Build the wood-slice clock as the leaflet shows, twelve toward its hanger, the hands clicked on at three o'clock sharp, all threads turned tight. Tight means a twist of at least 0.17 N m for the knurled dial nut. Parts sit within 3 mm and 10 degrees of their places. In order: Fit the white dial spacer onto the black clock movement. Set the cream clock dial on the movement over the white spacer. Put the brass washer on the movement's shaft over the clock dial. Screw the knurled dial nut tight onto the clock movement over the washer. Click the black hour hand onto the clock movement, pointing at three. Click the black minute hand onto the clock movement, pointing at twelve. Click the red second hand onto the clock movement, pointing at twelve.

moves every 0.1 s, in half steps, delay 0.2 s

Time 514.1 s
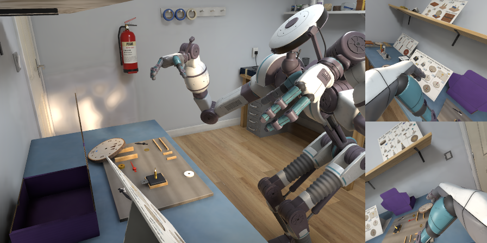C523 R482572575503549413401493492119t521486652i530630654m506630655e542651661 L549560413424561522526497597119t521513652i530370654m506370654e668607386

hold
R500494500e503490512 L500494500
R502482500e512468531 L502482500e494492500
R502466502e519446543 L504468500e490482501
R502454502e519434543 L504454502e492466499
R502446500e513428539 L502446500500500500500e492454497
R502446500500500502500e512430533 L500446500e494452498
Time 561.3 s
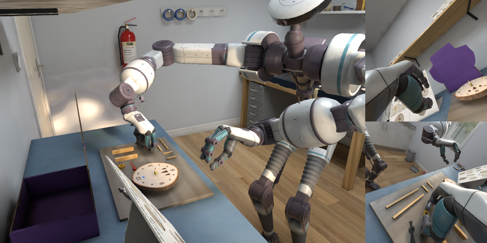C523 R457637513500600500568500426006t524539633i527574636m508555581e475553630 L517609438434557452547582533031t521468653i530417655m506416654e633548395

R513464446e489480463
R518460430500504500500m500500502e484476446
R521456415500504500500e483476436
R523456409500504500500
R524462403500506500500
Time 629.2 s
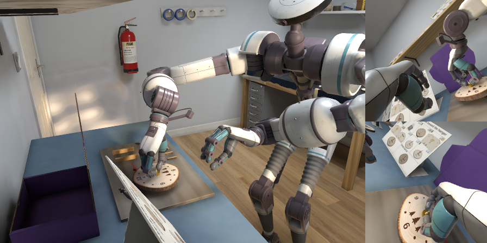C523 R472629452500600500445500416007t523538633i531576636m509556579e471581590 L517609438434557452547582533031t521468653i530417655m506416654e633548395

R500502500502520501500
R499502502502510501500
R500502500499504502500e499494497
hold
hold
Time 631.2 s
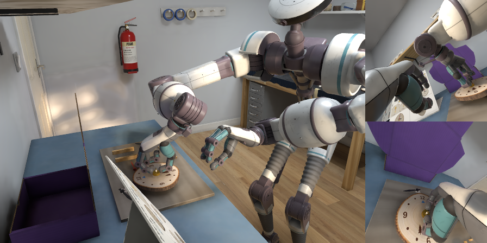C523 R473629453500600499401500513006t521539633i529575636m509556579e475586562 L517609438434557452547582533031t521468653i530417655m506416654e633548395

R501502498501496498500t500501500i500499500e494480501
R501502498501486498500t500499500i500501500e489472512
R500502500500472500500
R500502500500444500500t500498500i500501500e484478556
R498500499500420500500t500498500i500502500e484490581
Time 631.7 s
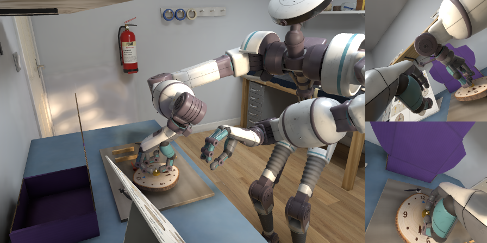C523 R473629453500600500400500508007t520539633i529575636m509556579e474582563 L517609438434557452547582533031t521468653i530417655m506416654e633548395

R497500501500408500500t500495500i500505500
R497500501498406499500t501497500m500499502
R498498499497406498500i499504500m500499505
R498498499497410498500t502501500i498501500m500499508e496484567
R497498498497416498500t502501500m500499509
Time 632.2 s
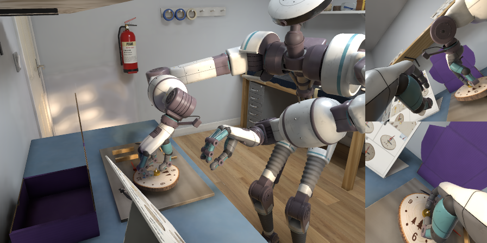C523 R472630452499600502420500441014t521534633i529580636m509556579e471579581 L517609438434557452547582533031t521468653i530417655m506416654e633548395

R497496498497424498500t502501500i498500500m500500507
R498498499498432496500m500500505
R497496498498442496500
R498498496497456498500t501502500i500497500m500500502e499496497
R499498497498476499500t501504500i500495500
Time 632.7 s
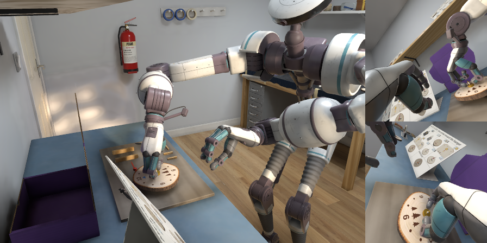C523 R472629452499600501483501402013t523535633i526581636m509555591e470576592 L517609438434557452547582533031t521468653i530417655m506416654e633548395

R500498500501490498500i500495500
Rt500503500i500495500
Ri500498500
Rt500500499i501497498
Rt501508495i502489494m500500497
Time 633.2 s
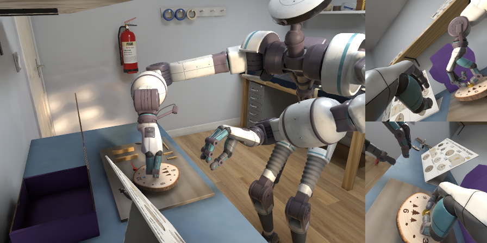C523 R472629452500600500505500400007t524538634i526577636m509554593e470575591 L517609438434557452547582533031t521468653i530417655m506416654e633548395

Rt502515492i503483491m500499496
Rt502516492
R498500499t502519491i504482491m500500496
Rt502520491i504481490m500500496
Rm500500496
Rt503520490i499481489m500500496
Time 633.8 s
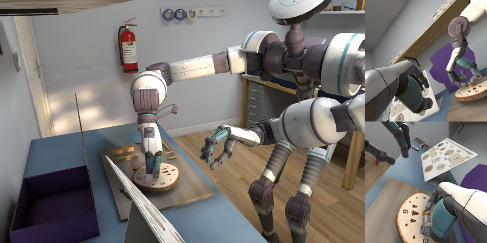C523 R472629451500600500504500400006t524538633i529575636m509554587e470575591 L517609438434557452547582533031t521468653i530417655m506416654e633548395

R504502501500506500500
R504502501500522500500t504521489i498480488m500500496
R501502503500540500500t505520489i500480488m500501497e502512508
R499502502499560502500t507522488i502479487m500501497e509548504
R498502503499570502500m500501498e512558493
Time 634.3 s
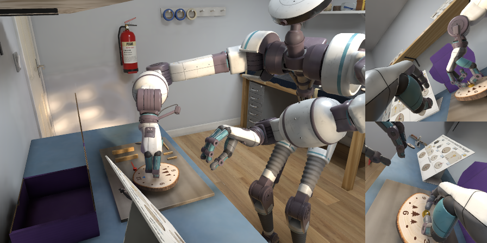C523 R473629451500600501493501400006t521539634i528575636m509554581e470575591 L518609438434557452547582533031t521468653i530417655m506416654e633548395

R501502503499566502500i501479487
R501502503500558500500t507523488
R499502502500548500500
R498502503501540503500
R498502503501528503500
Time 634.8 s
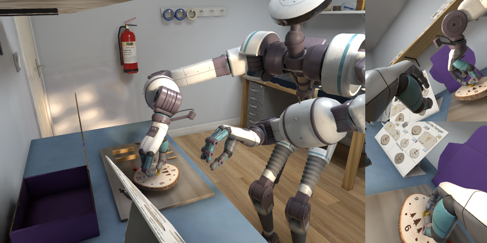C523 R472629452501600500440500420006t520538634i526575636m509555579e472584589 L518609438434557452547582533031t521468653i530417655m506416654e633548395

R498502503502518501500
R498502503502510501500t510523487
hold
hold
R498502503500510500500
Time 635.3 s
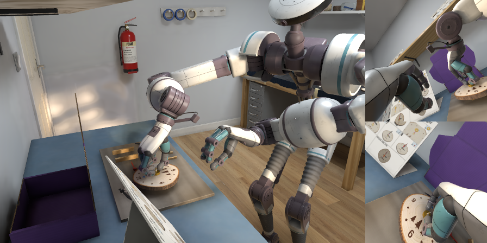C523 R472629452500600500427500432006t519538634i526575636m509555579e472586584 L517609438434557452547582533031t521468653i530417655m506416654e633548395

R499502504500518500500
R499502504500524500500e501500484
R501502503500526500500
R501502503500524500500t511524487i504479488
R499502504502520501500
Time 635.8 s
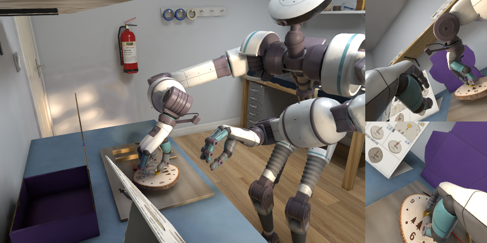C523 R472629452500600499420500440006t520538634i526575636m509555579e472587582 L517609438434557452547582533031t521468653i530417655m506416654e633548395

R501502503502516501500
R502504501500512500500
Ri501479487
hold
hold
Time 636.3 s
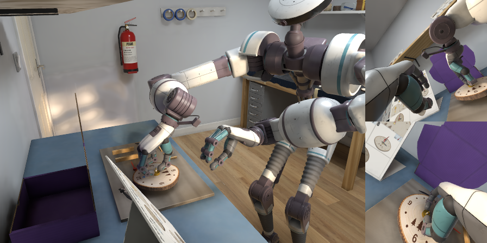C523 R472629452499600499412499453006t521538634i530575636m509555579e473588579 L517609438434557452547582533031t521468653i530417655m506416654e633548395

hold
R501502503501510498500t511524486
R501502503501518498500
R501502503500524500500
R501502503502528501500
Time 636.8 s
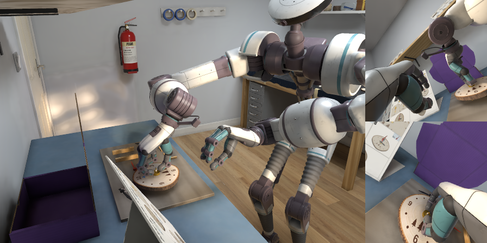C523 R472629452500600500410500456006t521538634i527575636m509555579e473588578 L517609438434557452547582533031t521468653i530417655m506416654e633548395

R501502503502526501500e503500473
R501502503500520500500
R501502503500516500500
R501502503500512500500
Rt512524487i503480488
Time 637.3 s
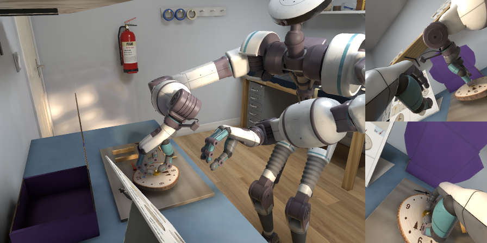C523 R472629452500600499403500474006t521538634i527575636m509555579e474589573 L517609438434557452547582533031t521468653i530417655m506416654e633548395

hold
hold
Rt511524486i502479487
Rt509518491i501482490
Rt503507497i500494497
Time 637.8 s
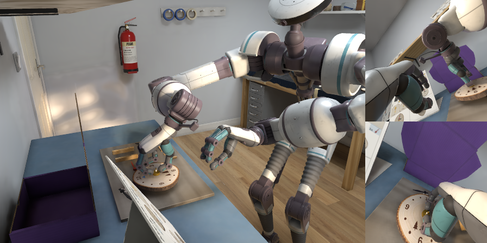C523 R472629453500600500403500477006t523539634i529575636m509555579e474589572 L517609438434557452547582533031t521468653i530417655m506416654e633548395

R503502499500504500500t499500500i501500500
R502502497t497499500i498501500
Ri500501500
Rt500498500i500502500
Rt500496500i500504500
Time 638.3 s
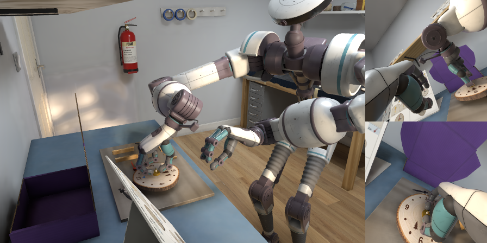C523 R472629453500600500402500478007t523538634i530575636m509555579e474589571 L517609438434557452547582533031t521468653i530417655m506416654e633548395

Rt500495500i498507500m500499504
Rt501498499i498505499m500499508
Ri497502499m500498509
Rm500500508
Rm500501506
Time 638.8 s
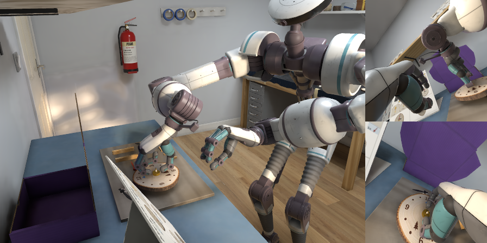C523 R472629453500600500402500478014t523534634i528582636m509554585e474589571 L517609438434557452547582533031t521468653i530417655m506416654e633548395

Rm500501504
hold
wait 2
R500498500
R499492502500498500500
R498488506500494500500
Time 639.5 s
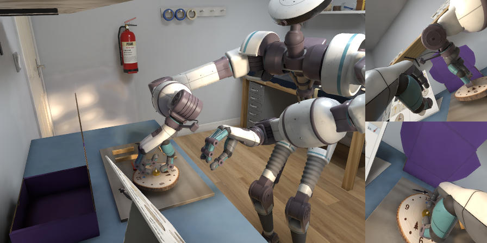C523 R472629453500600500402500478013t524534633i526582636m509554592e474589571 L517609438434557452547582533031t521468653i530417655m506416654e633548395

R493488524500478500500
R488488547500460500500
R481492571501438498500e485472632
R477498591501422498500e493464664
R474500599498416499500e506462673
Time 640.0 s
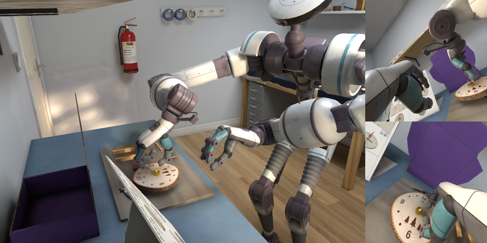C523 R471626459499600500410500457013t524534633i526582635m509554593e473587581 L517609437433557452547582533031t521468653i530417655m506416654e633548395

R476500597498416496500e515454660
R476500585498422496500e519454626
R477500576499432497500e519460600
R478502572499436497500t500502500i500498500
R479504570499438497500t501500500i500499500
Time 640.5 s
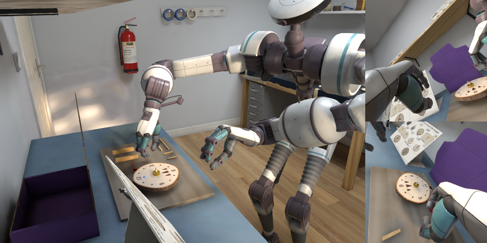C523 R464626484499600501463500407013t524534633i526582635m509554593e474576621 L517609438433557452547582533031t521468653i530417655m506416654e633548395

R480506569499440497500t501506498i501494498m500500498
R480508569501438496500t500501500i500498500m500500501
R479508570501434496500t500501500i500498500m500500501
R477512574499432497500t500507498i501493497m500500498
R476514578501430498500t500501500i500501500m500500501e505520503
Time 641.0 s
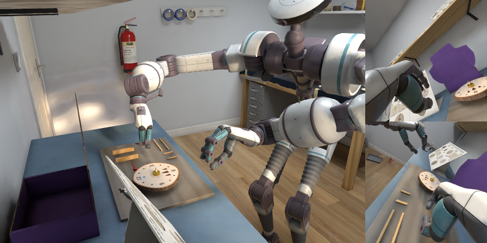C523 R459628501498600500515500401008t525538632i527577634m509554592e479572636 L517609438433557452547582533031t521468653i530417655m506416654e633548395

R477514584504426498500t500503499i500497499m500500499
R481512571504434498500t500497502i499504502m500500502
R486508549504454498500
R492506526504474498500m500500501
hold
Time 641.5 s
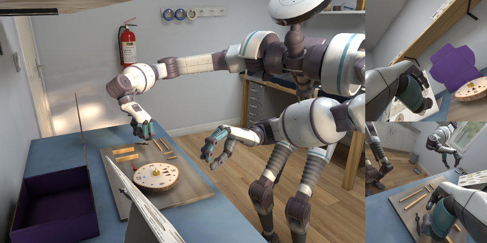C523 R453631523499600499574500433005t524540633i526576635m509554593e480575638 L517609438434557452547582533031t521468653i530417655m506416654e633548395

R499500502
hold
hold
R502504501
R502510504
R502518504
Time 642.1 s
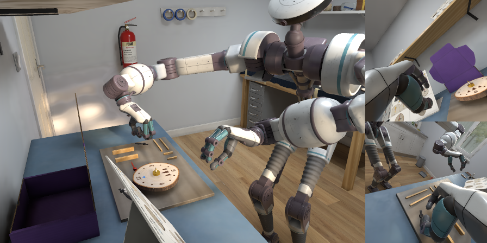C523 R453631526500600500579500439007t524538634i526578635m509554593e480575636 L517609438434557452547582533031t521468653i530417655m506416654e633548395

R502524504
R502524504
R501522503
R500518500
R500512500
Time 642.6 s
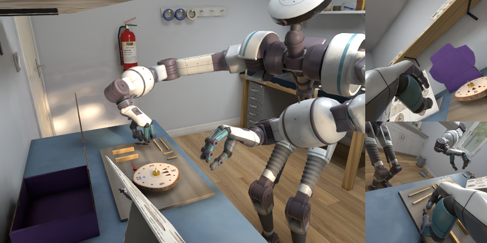C523 R453636527500600500579500439007t524538634i526578635m509554593e480577637 L517609438434557452547582533031t521468653i530417655m506416654e633548395

R500508500
hold
R500506500500498500500i500501501
hold
hold
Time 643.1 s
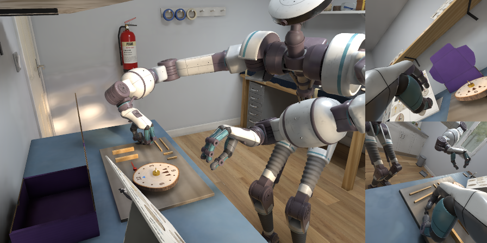C523 R453638527500600500579500439007t524538633i526578634m509554593e480577637 L518609438434557452547582533031t521468653i530417655m506416654e633548395

R500504500t499501500i499502502
R500498500
Rt500504500i500498501
R500498500t500505500i500495500
hold
Rt500503500i501495500
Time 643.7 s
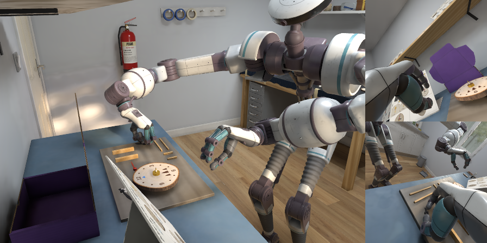C523 R453638527500600500579500439006t524539633i526578636m509554593e480577637 L517609438434557452547582533031t521468653i530417655m506416654e633548395

Rt500503500i500495500
R500500500i500495500
Rt500499500i500499500
Rt501502498i501497498m500500499
Rt501505497i501495497m500499496
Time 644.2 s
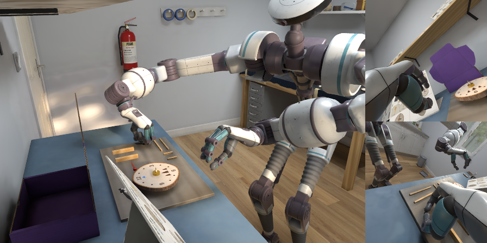C523 R453638527500600500579500439000t524544634i527571636m509554593e480577637 L517609438434557452547582533031t521468653i530417655m506416654e633548395

Rt501507496i501494496
Rt501507497m500500496
Rt501508497i501493497m500500496
Rm500500496
Rm500500496
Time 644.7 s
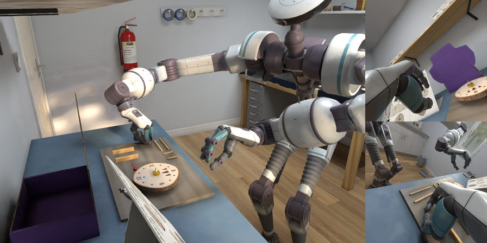C523 R453638527500600500579500439000t524544633i527571635m509554588e480577637 L517609438434557452547582533031t521468653i530417655m506416654e633548395

hold
R500500500m500500496
R500498500
R501492498m500500497
R501486496500502500500m500501498
